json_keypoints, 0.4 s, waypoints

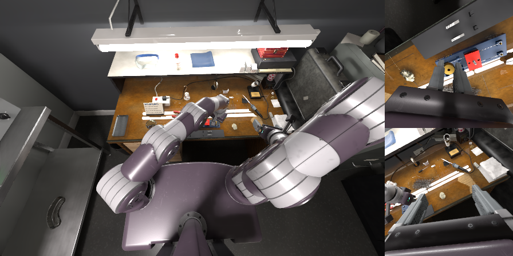R 325 -376 279, 77 -19 -62, -30 -95 -9, 94. L 475 -184 66, 3 -1 -100, 63 78 1, 22. Base. Camera 7 -6 875, 47 -2 -88, -5 -100 0
{"right": {"points": [232.8, -353.4, 352.3, 341.9, -321.6, 283.5, 307.7, -429.9, 273.6]}, "left": {"points": [471.9, -183.2, 185.7, 488.4, -168.0, 65.9, 462.1, -200.8, 65.5]}, "base": [0.0, 0.0, 0.000]}

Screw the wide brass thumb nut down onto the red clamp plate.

{"left": {"points": [490.8, -155.3, 185.1, 493.2, -144.5, 65.2, 492.2, -164.5, 65.1]}, "base": [-0.1, 0.0, 0.000]}
